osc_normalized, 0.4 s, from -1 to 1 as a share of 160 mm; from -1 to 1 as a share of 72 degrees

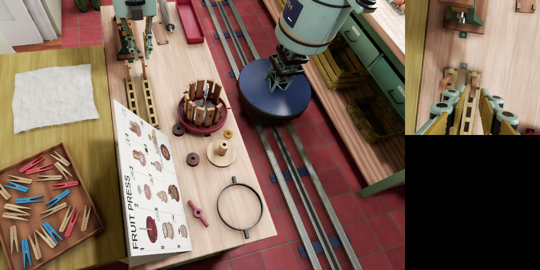R 856 237 157, 0 0 -100, -100 0 0, 24. Camera 889 944 816, -21 -45 -87, -96 25 11

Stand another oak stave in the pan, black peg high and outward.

[-0.003, 0.000, -0.148, 0.000, 0.000, 0.000, 0.72]
